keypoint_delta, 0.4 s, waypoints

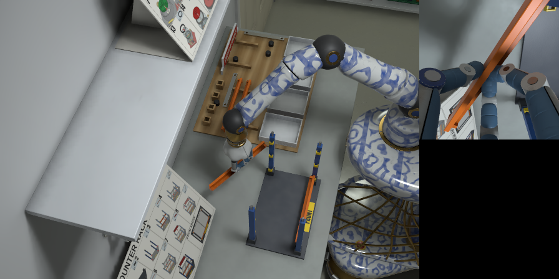R -22 1536 888, 1 100 0, 66 -1 -75, 3, tips 0 -15 146, 4 4 145, -7 4 145. Base. Camera 1684, -7 84 54, 100 8 0

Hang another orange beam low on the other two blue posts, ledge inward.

R520540435498500488502500512t500513494i486490490m514492491 B500500500
